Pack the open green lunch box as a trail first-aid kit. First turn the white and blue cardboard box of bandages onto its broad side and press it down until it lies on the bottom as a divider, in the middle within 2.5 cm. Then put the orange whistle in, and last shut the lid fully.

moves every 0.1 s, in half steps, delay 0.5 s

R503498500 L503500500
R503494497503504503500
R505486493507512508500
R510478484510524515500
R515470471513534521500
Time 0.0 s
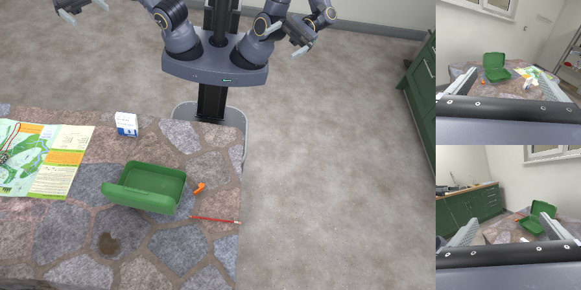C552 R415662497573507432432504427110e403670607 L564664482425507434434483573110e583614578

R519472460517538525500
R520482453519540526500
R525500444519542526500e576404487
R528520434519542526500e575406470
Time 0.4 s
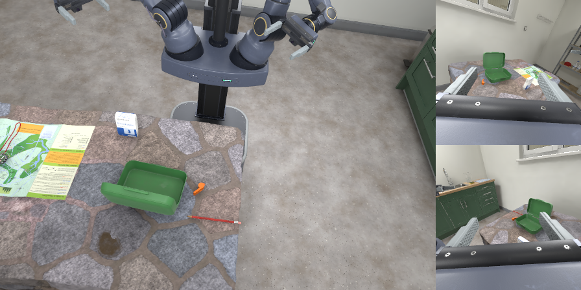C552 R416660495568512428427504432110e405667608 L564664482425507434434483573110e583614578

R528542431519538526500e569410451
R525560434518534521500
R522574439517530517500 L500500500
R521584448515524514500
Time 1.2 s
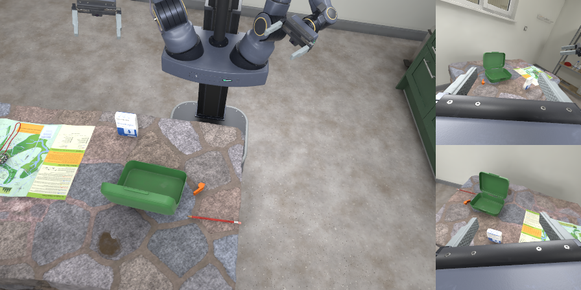C552 R425666472510550414403485480110e434627600 L564664482425507434434483573110e583614578

R513560494504506499500
R513558497504506499500
R510548499505504496500
R510544502505504496500
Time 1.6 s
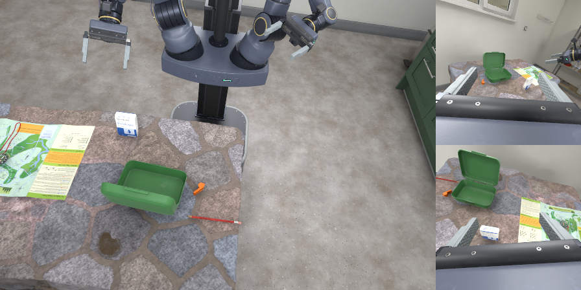C552 R429686463495559419402481492110e441617582 L564664482425507434434483573110e583614578

R508542503503506497500e491504468
R508542503503506497500
R515562508503508492500
R527580513504508486500
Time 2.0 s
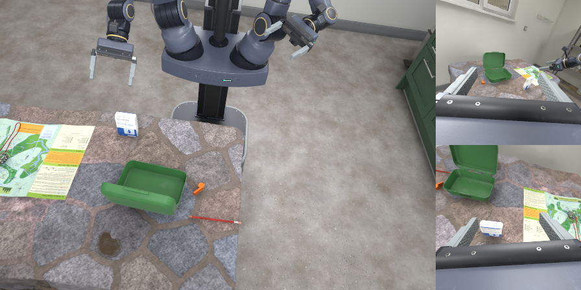C552 R431700461492562422402482496110e442614569 L564664481425507434434483573110e583614578

R531584518504508483500
R528574521504508483500
R524554519502508487500
R516532513501506492500
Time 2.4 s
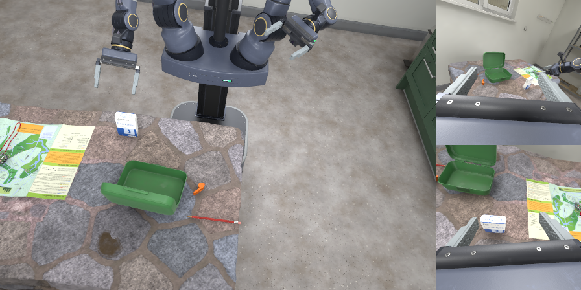C552 R433709462490564424401485500110e441615561 L564664482425507434434483573110e583614578

R509514508500502494500
hold
hold
hold
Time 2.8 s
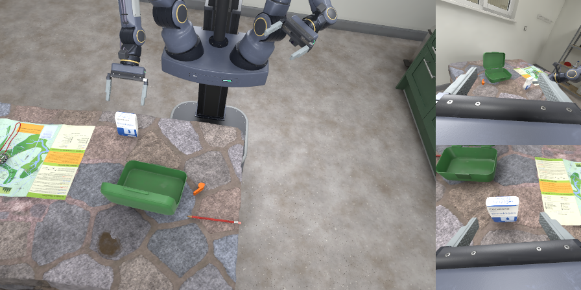C552 R439726465493567426400497506110e434619548 L564664481425507434434483573110e583614578

R499508493500500500490
R499518480
R498530467
R498536457
R499536459
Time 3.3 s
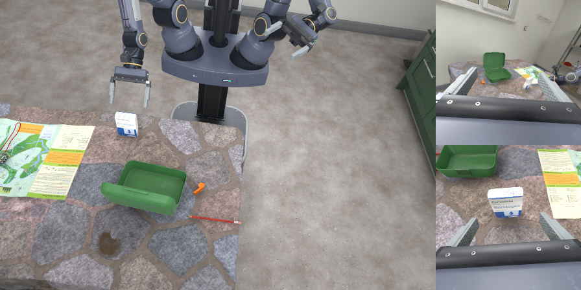C552 R441729466494568427400500508110e432621545 L564664481425507434434483573110e583614578

R498532464
R498522476
R498512486
R500504494
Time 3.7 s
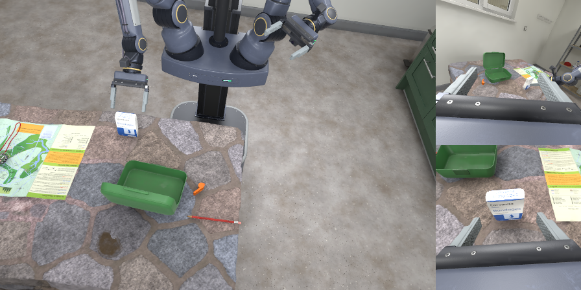C552 R441733462495568427400500508100e429624538 L564664481425507434434483573110e583614578

hold
hold
hold
hold
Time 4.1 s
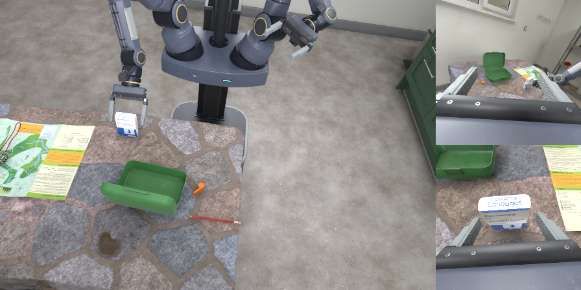C552 R440740454495568427400500508100e426631528 L564664481425507434434483573110e583614578

hold
R503498503
hold
R500498503
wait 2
R501498502500500500465
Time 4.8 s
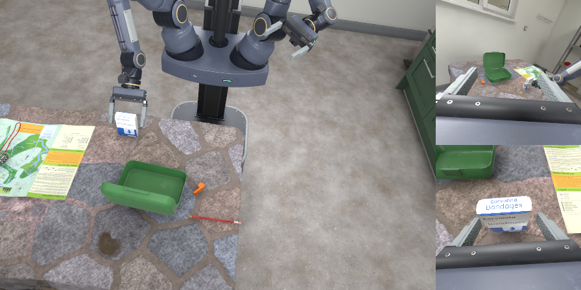C552 R440741453494568427400500508100e426632527 L564664481425507434434483573110e583614578

hold
hold
hold
hold
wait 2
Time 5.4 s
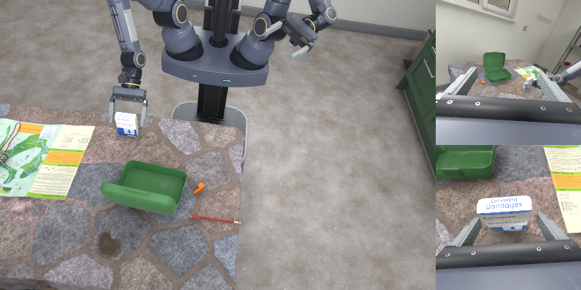C552 R440741453495568427400500508100e426631527 L564664481425507434434483573110e583614578

hold
R500498500498500501493
R500498500498502501504
hold
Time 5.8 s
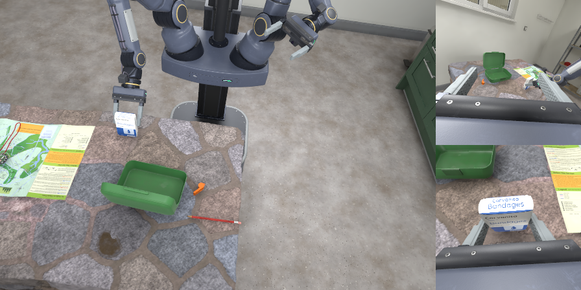C552 R440741453494568427400500508071e426631527 L564664481425507434434483573110e583614578

hold
hold
hold
hold
R501480507501494507500 L492510488500498497460
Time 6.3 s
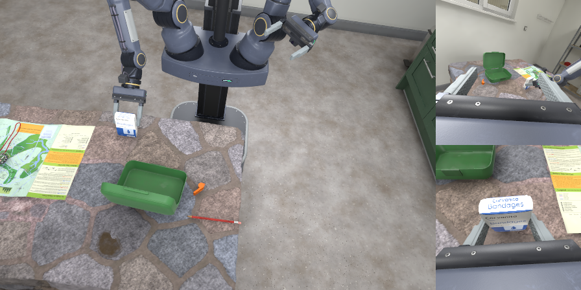C552 R440741453494567426400500508070e427631527 L564664481425507434434483573110e583614578

R502460509503486516500 L481522472505498493460
R507438502505472530500 L467536452506496489460
R510430494505458546500 L457548434508494485500
R517440477507452554500 L452556425510494484460
R523460462508448559500 L452556425510494484466
R526474451508444562500 L451558421510494481500
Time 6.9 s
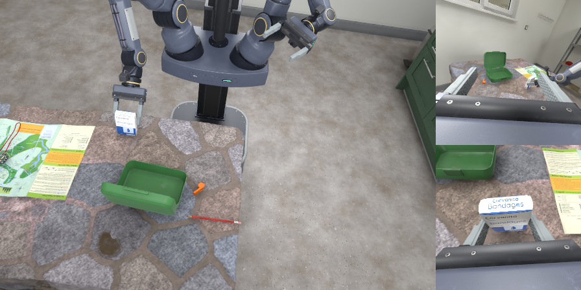C552 R440738454493568427400496505070e428630528 L562666479426509433433484572110e583614578

R527484448508446559500 L450556424510494481500
R528490444508446559500 L449556425511494482500
R528494441508446559500 L450556427511494482500
R528496441508444559500 L450556424511494482500
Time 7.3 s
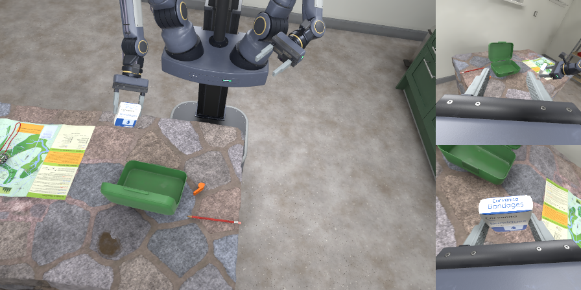C552 R443725451493569428411463473070e439620536 L553676465430521432429487569058e593613566

R528496441508444559500 L450556424513494484500
R528498441508444559500 L449556425513494484500
R528498441509446556500 L449556428511496485500
R528498441510444557500 L449556428513496484500
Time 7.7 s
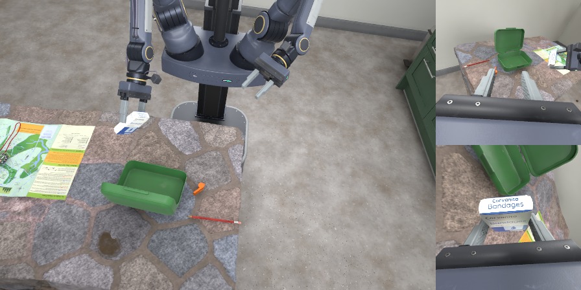C552 R450723437491571430460433437070e458619526 L540691446437537432425492565046e603617538

R528500441510444555500 L453556427513496484500
R530504440511442556500 L453560427511496485500
R529510438511444556500 L454566429510496487500
R527518437510444555500 L458572436508496488500
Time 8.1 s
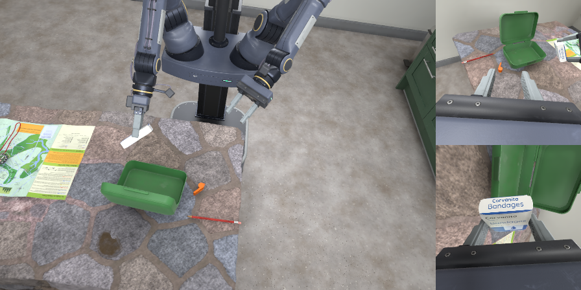C552 R455722425489571431514432428070e468622519 L530702431444549434422494562046e600621521

R527528437510444555500e501548449 L464580446508496491500
R525542444509450547500e500554448 L475580461505498493500
R520548456507462536500 L485574476502498496500
R513538473504476523500 L492550488
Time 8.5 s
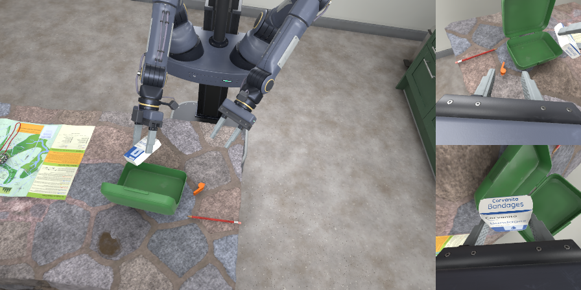C552 R461723411488573432568456441070e476627510 L520715415451561438420498560046e587628502

R507522486502486511500 L496528495
R503510495 L499512498
hold
R500498503500500500500
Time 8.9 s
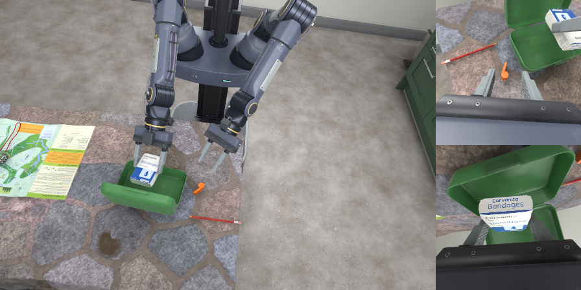C552 R467731398487574434595492471070e478638500 L512732405456567440419500559046e574640488

hold
hold
hold
hold
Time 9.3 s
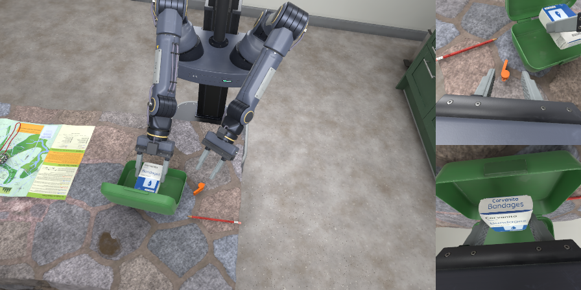C552 R468736394487574434598500480070e478644495 L511738403456567440419500559046e569644485

L501498504
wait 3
R501504502 L497502500
R501510502 L496508498
R500520500 L495516494
R498528501 L492520491
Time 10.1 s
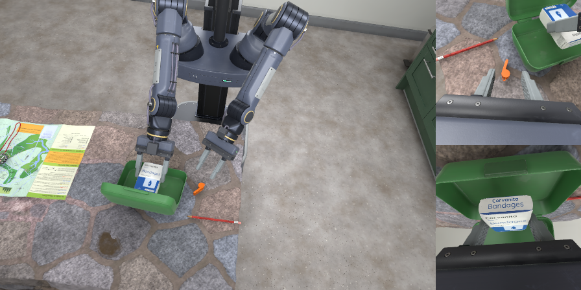C552 R468736394487574434598500480070e478643495 L512738404457567440419500558046e568644485

R498530501 L492524491
R501528502 L494524490
R501526502 L492524491
R501522502 L492520491
R500518503 L493518492
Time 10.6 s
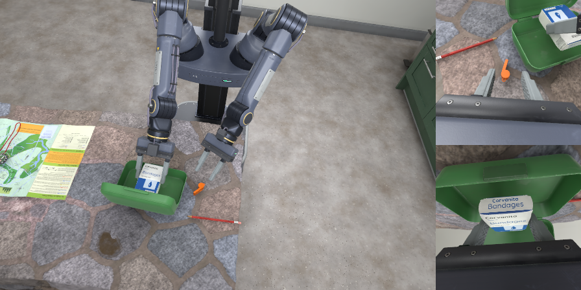C552 R468739394487574434598500480070e479645494 L511740403457567440419500558046e567645484

R500514503 L495514494
R501508502 L497510500
R501502502 L499504498
R500500503 L500500500
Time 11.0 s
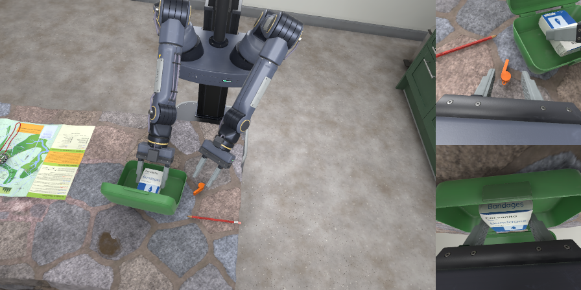C552 R468745394487574434598500480070e481649491 L509746400457567440419500558046e565650481

hold
hold
R500504503
R500506503
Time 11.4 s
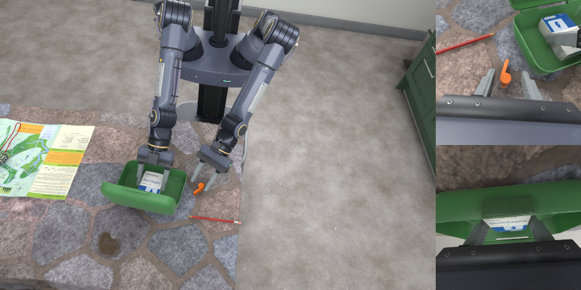C552 R468749394487574434598500480070e482652490 L508750398457567440419500558046e563654479

R498508504500500500500
hold
hold
R500498503500500500500
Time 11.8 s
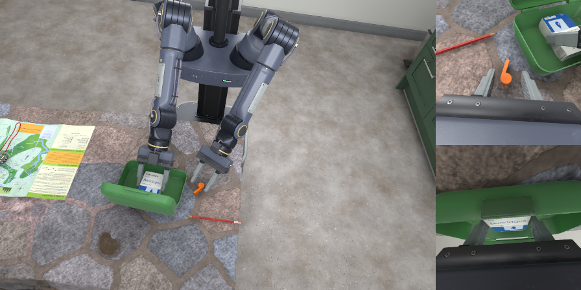C552 R468749394487574434598500480070e482652490 L508750398457567440419500558046e563654479

hold
R500498500
hold
R501498502500500500518 L500498503498500501467
hold
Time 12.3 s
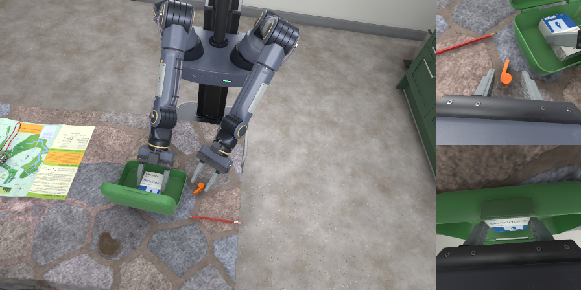C552 R468749394486573433598501480070e483652490 L508750398457567440419500558046e563654479

L500498503500500500500
hold
hold
hold
